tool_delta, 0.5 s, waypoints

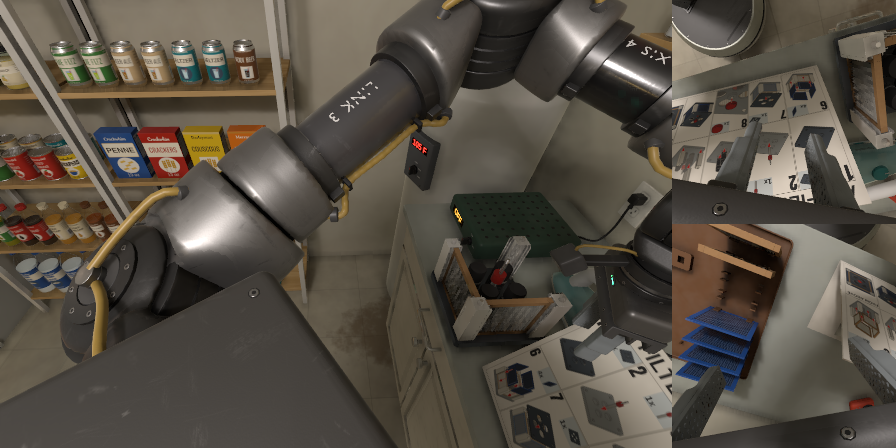R 467 348 -227, 0 100 0, -59 0 81, 110. L 336 395 202, 0 100 0, 45 0 89, 40. Base. Head 54 43. Camera 1587, 0 69 73, 100 0 0

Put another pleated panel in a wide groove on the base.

R502497500500500500500 L498498500500500500500 B500500388 E499500
